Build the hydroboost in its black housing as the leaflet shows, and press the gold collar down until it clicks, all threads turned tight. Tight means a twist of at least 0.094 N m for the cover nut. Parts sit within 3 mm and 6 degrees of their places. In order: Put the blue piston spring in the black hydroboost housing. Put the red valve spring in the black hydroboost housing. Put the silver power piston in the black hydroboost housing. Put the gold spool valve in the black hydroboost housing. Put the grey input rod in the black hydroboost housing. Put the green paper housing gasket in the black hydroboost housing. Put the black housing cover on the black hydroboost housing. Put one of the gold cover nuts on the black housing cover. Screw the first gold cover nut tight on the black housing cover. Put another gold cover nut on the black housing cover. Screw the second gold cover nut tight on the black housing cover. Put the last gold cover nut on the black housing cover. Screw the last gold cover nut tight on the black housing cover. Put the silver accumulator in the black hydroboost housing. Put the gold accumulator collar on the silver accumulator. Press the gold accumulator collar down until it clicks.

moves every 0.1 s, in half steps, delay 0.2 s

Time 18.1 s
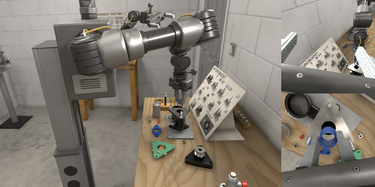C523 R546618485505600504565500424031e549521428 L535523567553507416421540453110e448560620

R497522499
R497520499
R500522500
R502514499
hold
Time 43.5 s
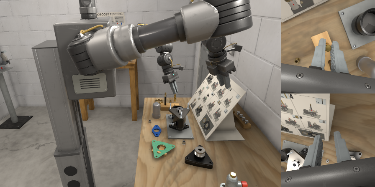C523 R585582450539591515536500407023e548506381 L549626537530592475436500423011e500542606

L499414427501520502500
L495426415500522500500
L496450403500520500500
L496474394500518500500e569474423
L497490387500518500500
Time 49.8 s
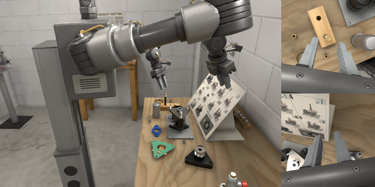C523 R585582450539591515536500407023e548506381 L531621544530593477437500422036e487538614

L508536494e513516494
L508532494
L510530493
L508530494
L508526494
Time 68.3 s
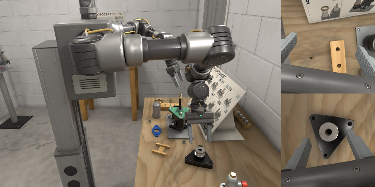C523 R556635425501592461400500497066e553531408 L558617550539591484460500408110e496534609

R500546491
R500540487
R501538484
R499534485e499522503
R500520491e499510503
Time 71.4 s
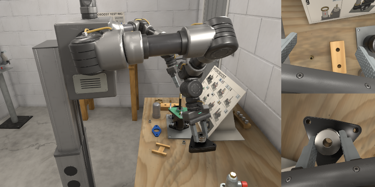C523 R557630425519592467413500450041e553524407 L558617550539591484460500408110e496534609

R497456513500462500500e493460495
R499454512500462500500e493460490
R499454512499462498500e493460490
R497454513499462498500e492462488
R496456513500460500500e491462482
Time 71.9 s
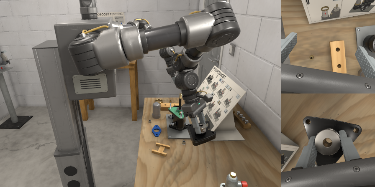C523 R557621428530592475436500423041e552514405 L558617550539591483460500408110e496534609

R497456513500462500500e490464480
R497456513500462500500e489466479
R497458513500462500500e489468474
R496460513502460499500e489472470
R496460513501460497500e489474470
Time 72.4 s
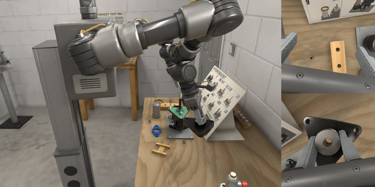C523 R557611431536592487467500406041e550506400 L558617550539591483460500408110e496534609

R495462512499462498500e490478467
R494462514500462500500e489480461
R494466514500462500500e489482461
R496466513502462499500e487484460
R496466513502462499500e487488460
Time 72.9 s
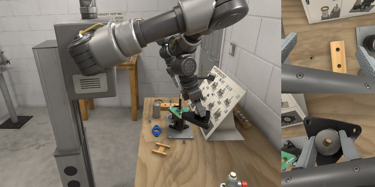C523 R557603434539592501503500400041e548501390 L558617550539591483460500408110e496534609

R495468512502464499500e487490460
R495476507502478499500e490492476
R495486503500492500500e495496494
Re498498501
Re499496503
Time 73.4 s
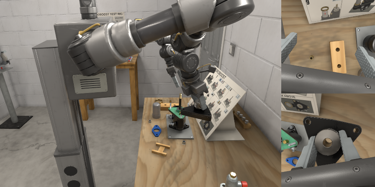C523 R557598437537592513533500406041e545499380 L558617550539591484460500408110e496534609

Re498494501
Re497494504
Re497492504
R495490498e495492503
R493490499e495492503
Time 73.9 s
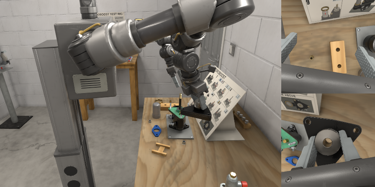C523 R557598437536592513533500406041e546499380 L558617550539591484460500408110e496534609

Re497492504
Re497496499
Re498494501
Re496492500
hold
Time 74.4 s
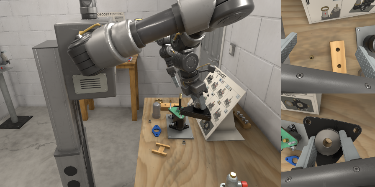C523 R556598437536592513533500406041e546499380 L558617550539591483460500408110e496534609

hold
R494480505501484497500
R493472513501468497500e489494470
R492460520502462499500e485486470
R490454530502462499500e485480479
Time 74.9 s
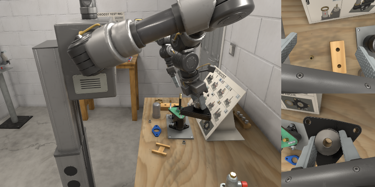C523 R556597438536592514537500407041e545499379 L558617550539591483460500408110e496534609

R488456535502460499500e487484487
R486466538500462500500e493492495
R488476539500462500500e498502501
R488486539502462499500e501506506
R488490538502460499500e502506508
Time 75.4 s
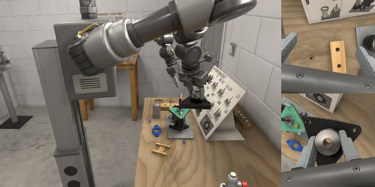C523 R554589445529592526567500426041e543496374 L558617550539591484460500408110e496534609

R488490538502460499500e503506510
R485490537502462499500e504506512
R485490537502462499500e504506516
R486490538502462499500e504506518
R488488538502462499500e504504521
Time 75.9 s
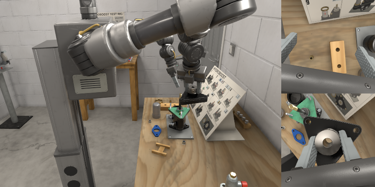C523 R552589456518592535589500454041e544499376 L558617550539591484460500408110e496534609

R487490536500462500500e505504524
R486490534500462500500e505502527
R486490534502462499500e505502527
R488488533502460499500e504502530
R488488529502462499500e502500530
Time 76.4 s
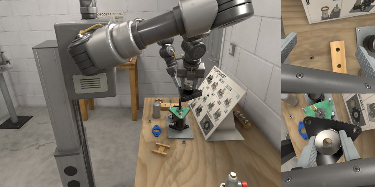C523 R549589466504592539599500488041e547501382 L558617550539591484460500408110e496534609

R488490526502462499500e500496531
R489490528502468499500e500496536
R488490530502472499500e501496538
R491494522502482499500e501500529
R494498510500492500500e501502515
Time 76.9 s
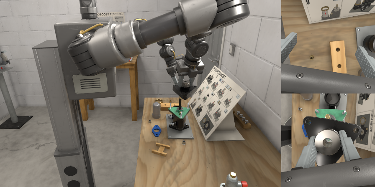C523 R547589474491592538597500522041e548501390 L558617550539591484460500408110e496534609

R497502499500498500500e500504509
R498500496e500504504
R498498496e499502503
Re498498501
hold
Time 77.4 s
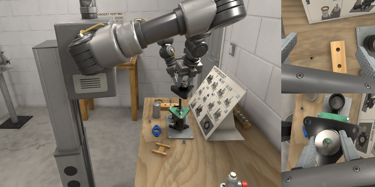C523 R546591478488592537595500531041e549503394 L558617550539591483460500408110e496534609

hold
hold
R494494523500500500500
R491500545
R489508546498498501500
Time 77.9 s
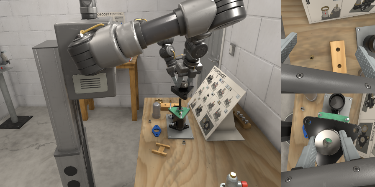C523 R546591478488592537595500531041e549503394 L558617551539591483460500408110e496534609

R495512530
R496512511
R497514499
R498526492
R497538495
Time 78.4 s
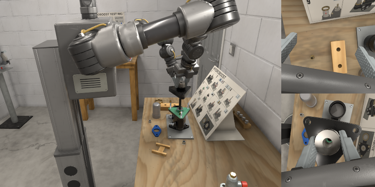C523 R545596487487592536595501532041e550506404 L558617551539591483460500408110e496534609

R499550498e506536513
R499550503e506538513
R497536499e504526507
R496516497e501516506
R497506495e500510504
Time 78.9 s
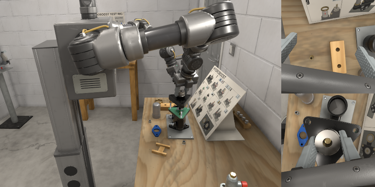C523 R545608486487592536595501532041e552516406 L558617550539591483460500408110e496534609

R497504495e500504500
Re499502503
R497492499
hold
R497490499
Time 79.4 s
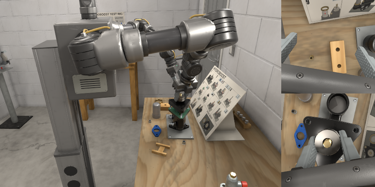C523 R545614486487592536595501532041e553519406 L558617550539591484460500408110e496534609

R498492496
R498508496
R499524498
R497526499
R499516498
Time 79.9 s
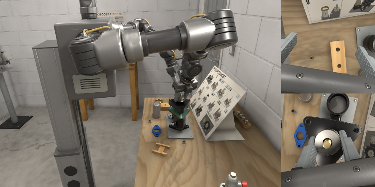C523 R545615486487592536595501532041e553520406 L558617550539591483460500408110e496534609

R499502498
R496494497
hold
hold
R498498501500500500515
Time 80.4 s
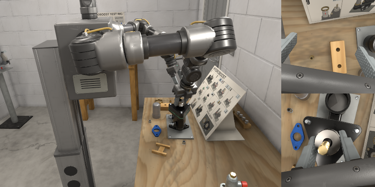C523 R545621486487592536595501532041e553524407 L558617550539591483460500408110e496534609

hold
hold
R499496498500500500500
hold
hold
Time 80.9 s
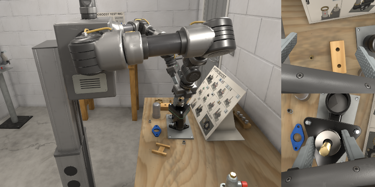C523 R545620487488592536595500532055e553524408 L558617550539591484460500408110e496534609

R499500498
hold
hold
hold
hold
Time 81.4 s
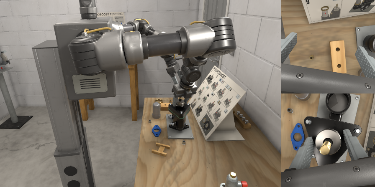C523 R545620486488592536595500531056e553524407 L558617550539591484460500408110e496534609

hold
R504500498
hold
R502500499
hold
hold
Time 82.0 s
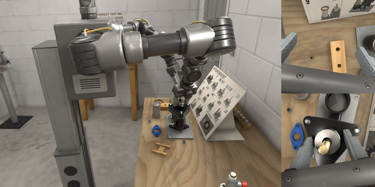C523 R545620486488592536595500531056e553524407 L558617550539591483460500408110e496534609

R498474501 L477516498
R499446498500502500500 L450536498501500502460
R503420492500508500500 L425554497500500504460
R504406482502516499500e490432467 L411564496499500503460
R507400474502524499500e487424455 L406568496501500502460
R509396469502530499500 L403570495502500504460
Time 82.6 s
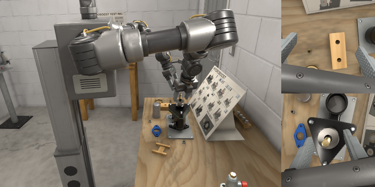C523 R546611486489592537596500529056e553518405 L549623550537591484460500408107e492538611

R512396465502532499500 L405568494502500504460
R513396464502534499500 L408566495502500504470
R515402463502534499500 L427554497e462532510
R518410460502536499500 L445538498
R527422451502534499500 L470520499
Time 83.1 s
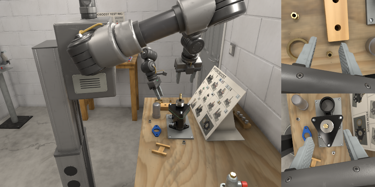C523 R548584478500592540600499503056e547498392 L524642550535593485460500408035e481550615

R537432439502532499500e464454437
R548452427501532497500 L502500499
R553474418501536497500
R549492419503536501500
R541498426504534503500
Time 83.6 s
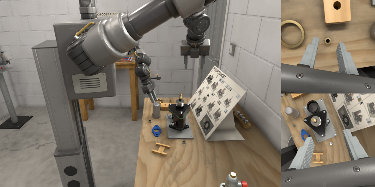C523 R556564463514591539596497472056e538486376 L517647550535593485460500408034e477553616

R529504438502530504500
R517506453499522503500
R508506476499512503500
hold
hold
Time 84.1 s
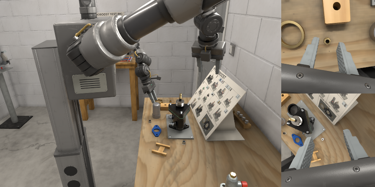C523 R565564445523590536584500446056e534488362 L517647550535593485460500408034e477553616

R500500500
L500502500
L501516497499504503500
L503530496499506503500
L504532496
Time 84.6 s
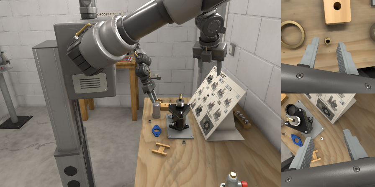C523 R565564444523591535583500445056e534489361 L517647550535593485460500408034e477553616

L505526497
L505520497
L507518496
hold
hold
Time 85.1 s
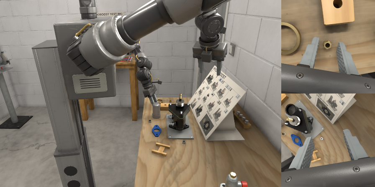C523 R565564444523591535583500445056e534489361 L518654549533593484458499409034e478557614

hold
L500500500500500500466
hold
L500500500
hold
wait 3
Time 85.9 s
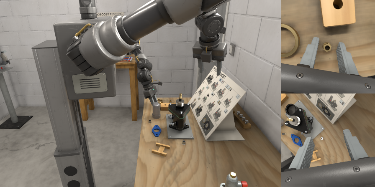C523 R565564444523591535583500445056e534489361 L519655548533593484458499409034e479558614

hold
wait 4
L499500503
hold
hold
hold
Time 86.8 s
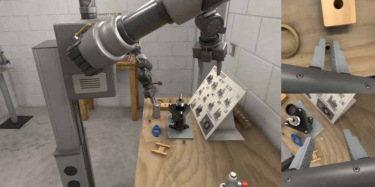C523 R565564444523591535583500445056e534489361 L519655549533593484458499409012e479558614

L501480497
L503456496
L513434489500502500500
L525420478e543454492
L534410470501504502500e564446481
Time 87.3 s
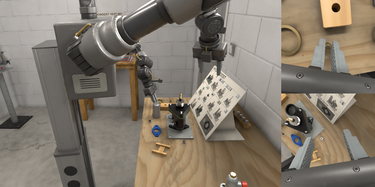C523 R565564444523591535583500445056e534489361 L519649548533593484458499409012e479555615

L538402468503504501500e573434477
L539400467503504501500e573426472
L538398465503504501500e572420466
L539398462501504502500e564418463
L538400461501504502500e557414458
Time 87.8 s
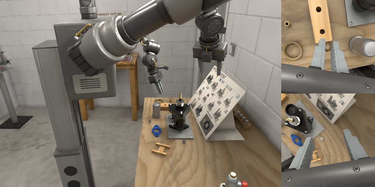C523 R565564444523591535583500445056e534489361 L528625540533593483455500411012e493540610

Re496492502 L540400455503506501500e553412453
L539406449503506501500e550416448
L539416436500504500500e551426441
L537430423499504498500e554436430
L533452405498506496500e562450415
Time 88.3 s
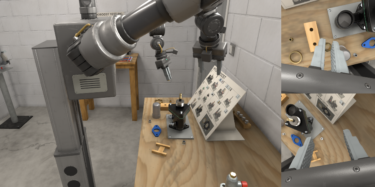C523 R565564444523591535583500445056e533488361 L538599529531593483451501413012e507518599

L523474394498506496500
L511490387
L498496385499504498500
L487500386498504501500
L482506388
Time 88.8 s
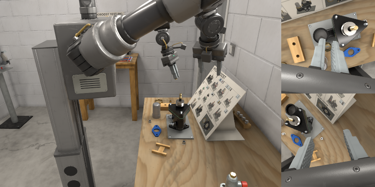C523 R565564444523591535583500445056e533488361 L543590502532593481448501415012e523507575

L482524393498502501500e540504379
L487544403
L501570430500504500500
L510590457498506501500
L515586481
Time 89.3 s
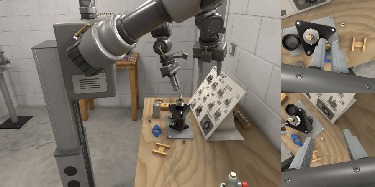C523 R565564444523591535583500445056e533488361 L539597475531593480446500416012e535507544

L513566496
L506540499
L500520500500502500500
L499512498
L500510500
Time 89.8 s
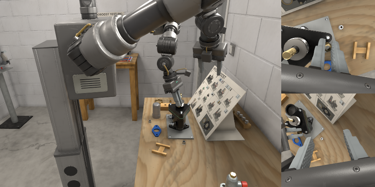C523 R565564444523591535583500445056e533488361 L542614470530593479444499417012e538525538

hold
hold
hold
hold
hold
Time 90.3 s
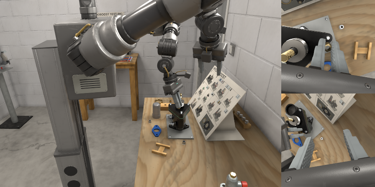C523 R565564444523591535583500445056e533488361 L542616470530593479443499418012e539527538

hold
L512504492499500498500
L521508485
L518510487
L508510494
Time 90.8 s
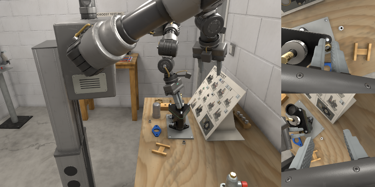C523 R565564444523591535583500445056e533488361 L543616469531593478443500418012e539527538

L502510499
L500512500
L500512500
L500512500
L498510501
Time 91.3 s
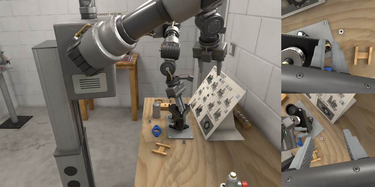C523 R565564444523591535583500445056e533488361 L545619468531593478443500418012e539530537

hold
hold
hold
L499500498500500500510
hold
hold
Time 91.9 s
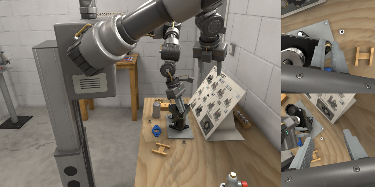C523 R565564444523591535583500445056e533488361 L545621468531593478443500418012e539532537

hold
L498500501503500501500
L498502501508500512500
L496502502515500521500
L496502502519500529500
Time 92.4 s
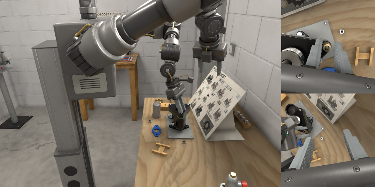C523 R565564444523591535583500445056e533488361 L545621468531593479443500418022e539531536

L496502502521500532500e501480457
L496500502520500530500
L496500502518492527500
L497500504509456518500e499488471
L499500503503416505500
